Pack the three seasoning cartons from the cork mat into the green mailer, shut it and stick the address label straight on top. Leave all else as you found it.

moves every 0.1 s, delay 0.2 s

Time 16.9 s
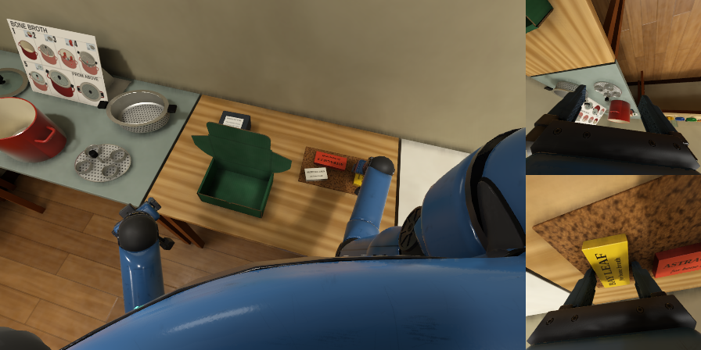C562 R603720371517589542407500537064e559650276 L413673311454577545430500428094e453647208

hold
R500499500500500500497
hold
R500500500500500500497
hold
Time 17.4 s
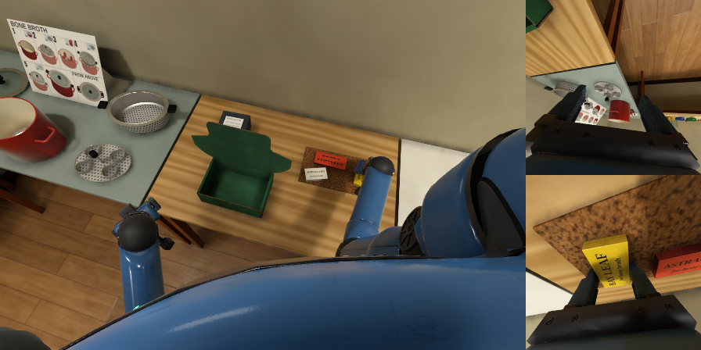C562 R603720371517589542407500537055e558650276 L413673311454577545430500428094e453647208

R500500500500500500497
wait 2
R499497500
R498484499499501499500
R493471497497502498500
R478471489495503497500
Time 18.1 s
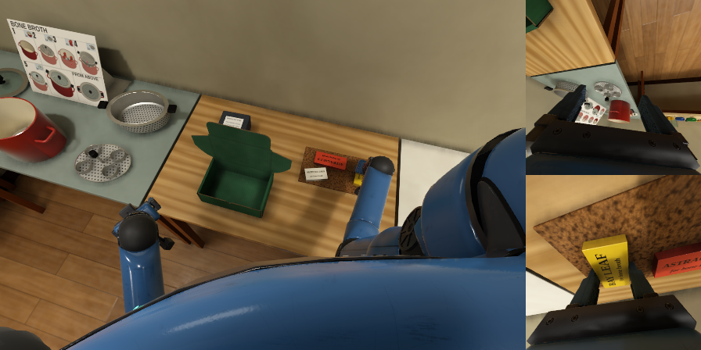C562 R603719371517589542407500537051e558650276 L413673311454577545430500428094e453647208

R463478479493504496500
R455485474494504496500
R453489473495502496500
R452491472496501497500
R453492473497500498500
